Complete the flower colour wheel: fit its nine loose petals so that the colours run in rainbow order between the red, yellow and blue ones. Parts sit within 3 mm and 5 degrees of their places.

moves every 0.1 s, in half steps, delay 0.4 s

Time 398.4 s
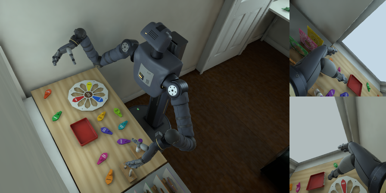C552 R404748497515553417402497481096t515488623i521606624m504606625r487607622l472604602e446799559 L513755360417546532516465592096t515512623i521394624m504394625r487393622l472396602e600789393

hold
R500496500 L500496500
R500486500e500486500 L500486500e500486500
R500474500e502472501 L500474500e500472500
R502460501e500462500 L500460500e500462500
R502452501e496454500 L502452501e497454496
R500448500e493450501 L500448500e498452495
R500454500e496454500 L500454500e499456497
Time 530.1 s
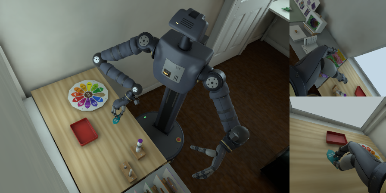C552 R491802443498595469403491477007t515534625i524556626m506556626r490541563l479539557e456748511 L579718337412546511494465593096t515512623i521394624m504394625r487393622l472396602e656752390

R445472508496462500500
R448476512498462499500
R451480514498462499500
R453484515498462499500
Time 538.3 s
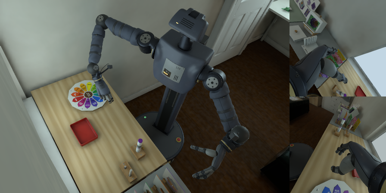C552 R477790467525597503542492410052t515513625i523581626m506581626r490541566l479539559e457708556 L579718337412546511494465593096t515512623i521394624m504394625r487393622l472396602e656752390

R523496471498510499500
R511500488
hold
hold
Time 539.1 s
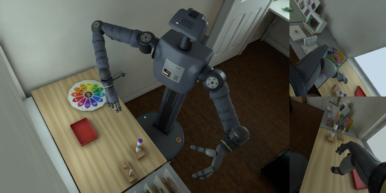C552 R491786450525597498526491404054t515512625i523582626m506581626r490541566l479539559e452712545 L579718337412546511494465593096t515512623i521394624m504394625r487393622l472396602e656752390

hold
hold
hold
hold
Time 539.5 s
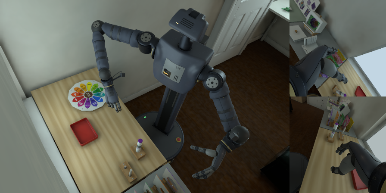C552 R491786450525597498526491404054t515512625i523582626m506581626r490541566l479539559e452712545 L579718337412546511494465593096t515512623i521394624m504394625r487393622l472396602e656752390

hold
hold
hold
hold
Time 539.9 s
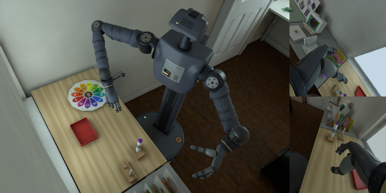C552 R491786450525597498526491404054t515512625i523582626m506581626r490541566l479539559e452712545 L579718337412546511494465593096t515512623i521394624m504394625r487393622l472396602e656752390

done
